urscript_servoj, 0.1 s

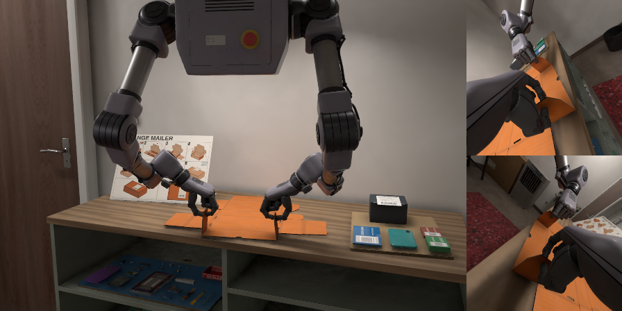R joints -39 7 99 -121 60 69, 144 -98 59, 11 13 -99, 12 98 14, 0, tips 15 36 109, 21 52 108, 5 44 63, -12 43 56, -28 40 51. L joints -37 12 97 -117 62 68, 151 123 59, 10 -13 -99, -6 99 -14, 0, tips 16 -37 109, 21 -53 108, 5 -45 63, -12 -43 55, -28 -40 51. Torso joints 698. Base. Camera -1231 -191 498, 97 16 -17, 16 -99 -1
servoj([-0.6785, 0.1306, 1.7262, -2.1033, 1.0436, 1.2003]) # right
rq_move(255) # right
set_thumb([0.015, 0.036, 0.109]) # right
set_index([0.021, 0.052, 0.108]) # right
set_middle([0.005, 0.044, 0.063]) # right
set_ring([-0.012, 0.043, 0.056]) # right
set_little([-0.028, 0.040, 0.051]) # right
servoj([-0.6412, 0.2091, 1.7015, -2.0431, 1.0897, 1.1802]) # left
rq_move(255) # left
set_thumb([0.016, -0.037, 0.109]) # left
set_index([0.021, -0.053, 0.108]) # left
set_middle([0.005, -0.045, 0.063]) # left
set_ring([-0.012, -0.043, 0.055]) # left
set_little([-0.028, -0.040, 0.051]) # left
set_torso([0.698])
set_base([0.000, 0.000, 0.0000])

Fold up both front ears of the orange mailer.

servoj([-0.6784, 0.1313, 1.7247, -2.1010, 1.0444, 1.1975]) # right
set_thumb([0.016, 0.035, 0.108]) # right
set_index([0.021, 0.053, 0.108]) # right
set_ring([-0.012, 0.042, 0.056]) # right
set_little([-0.027, 0.040, 0.051]) # right
servoj([-0.6409, 0.2093, 1.7007, -2.0422, 1.0907, 1.1778]) # left
set_thumb([0.016, -0.036, 0.109]) # left
set_index([0.021, -0.054, 0.108]) # left
set_ring([-0.012, -0.042, 0.056]) # left
set_base([0.000, 0.000, -0.0001])
